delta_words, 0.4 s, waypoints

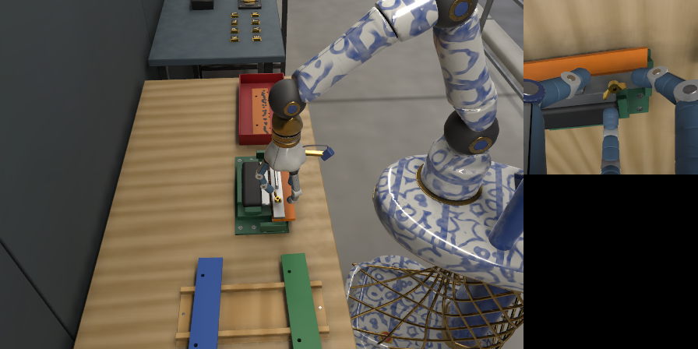R 45 732 682, 0 100 -1, -58 -1 -82, 47, tips 0 -31 147, 27 16 147, -28 16 146. Base. Camera 822, -1 71 71, 100 1 0

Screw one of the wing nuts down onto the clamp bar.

R right 2 near 1 ccw 7 open 1t500501500i499500500m501500500 B500500500
